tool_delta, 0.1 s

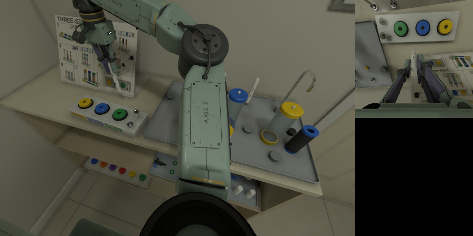R -238 294 500, 0 100 -1, -91 1 41, 14. Base. Head 18 49. Camera 1327, 0 75 66, 100 0 0

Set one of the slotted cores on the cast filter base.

R542556494500499499494 B500500500 E500500
